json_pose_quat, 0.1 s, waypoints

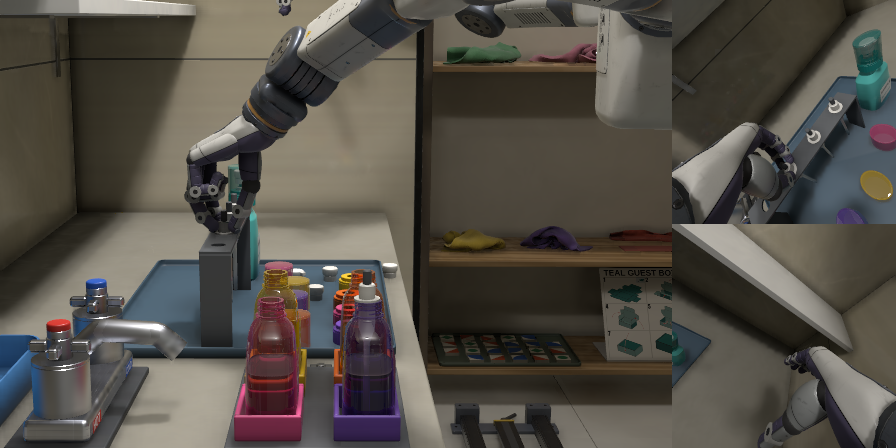R 569 -258 393, 0 0 -100, 100 0 0, 96, tips 15 -12 123, 21 106 124, 4 106 125, -13 107 122, -28 104 102. L 589 263 134, 5 -1 -100, -98 21 -6, 8, tips 15 -34 124, 24 -58 125, 6 -57 125, -10 -40 65, -21 -39 58. Base. Camera 244 1483 377, 16 -97 -19, -99 -17 0
{"right": {"position": [0.569, -0.258, 0.393], "rotation": [0.000, -0.707, -0.707, 0.000], "gripper": 0.096, "thumb": [0.015, -0.012, 0.123], "index": [0.021, 0.106, 0.124], "middle": [0.004, 0.106, 0.125], "ring": [-0.013, 0.107, 0.122], "little": [-0.028, 0.104, 0.102]}, "left": {"position": [0.589, 0.263, 0.134], "rotation": [0.018, -0.627, 0.779, -0.021], "gripper": 0.008, "thumb": [0.015, -0.034, 0.124], "index": [0.024, -0.058, 0.125], "middle": [0.006, -0.057, 0.125], "ring": [-0.010, -0.040, 0.065], "little": [-0.021, -0.039, 0.058]}, "base": [0.000, 0.000, 0.000]}

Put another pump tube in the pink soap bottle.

{"right": {"position": [0.568, -0.258, 0.394]}, "left": {"position": [0.589, 0.264, 0.223], "rotation": [0.018, -0.627, 0.779, -0.019], "gripper": 0.000, "thumb": [0.016, -0.043, 0.122], "index": [0.023, -0.054, 0.124], "middle": [0.006, -0.052, 0.123], "ring": [-0.010, -0.040, 0.059], "little": [-0.020, -0.040, 0.055]}}
